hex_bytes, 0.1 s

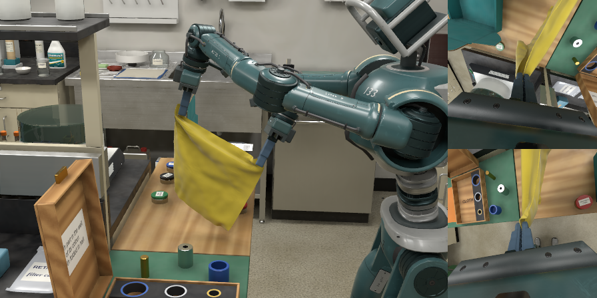R 99 528 1425, -44 87 -20, -3 21 98, 2. L -107 413 1510, -26 96 11, -8 9 -99, 2. Base. Camera 760, 0 33 94, 100 -1 0

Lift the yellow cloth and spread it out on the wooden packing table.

7AA88B74B79A76A7D7FFF81E7B085C8217F880CFFF800800800
